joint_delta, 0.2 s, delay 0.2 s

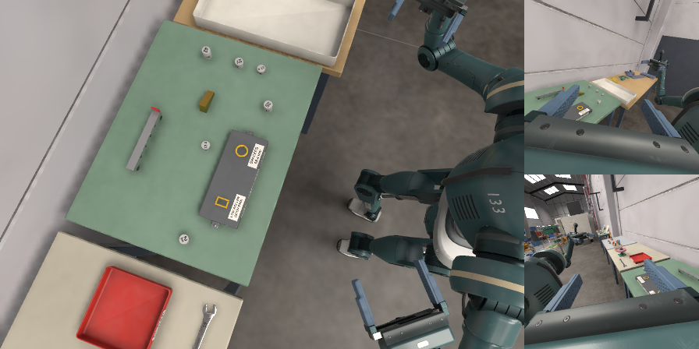R joints 42 38 21 112 -60 92 -21, 371 -244 471, 20 98 -7, 98 -20 5, 110. L joints -17 60 66 135 -49 61 -19, 306 271 462, 58 -81 -7, -81 -58 -2, 110. Torso joints 457. Base. Camera 534 296 1027, 8 -22 -97, -94 -33 0

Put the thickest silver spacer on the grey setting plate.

R500500500499500500500500 L500501499500500499500500 B571535389
